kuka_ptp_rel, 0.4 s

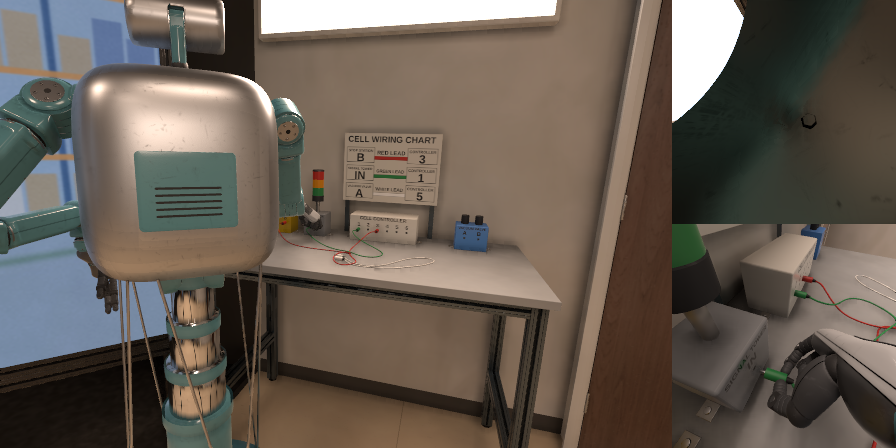R joints 35 13 9 66 -27 -87 131, 536 -497 888, 53 -17 -83, -64 -72 -26, 2, tips 19 34 106, 20 58 107, 7 45 62. L joints -33 33 -20 140 17 -91 37, 94 195 843, -63 -8 -77, -78 6 63, 96, tips 15 12 123, 21 -106 124, 4 -106 125. Torso joints 393. Base. Camera -901 23 1228, 90 -40 -20, -40 -92 3

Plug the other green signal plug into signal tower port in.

R: PTP_REL {A1 1.91, A2 0.52, A3 -0.01, A4 -3.26, A5 0.00, A6 1.41, A7 0.21}
R: GRIP(0.0)
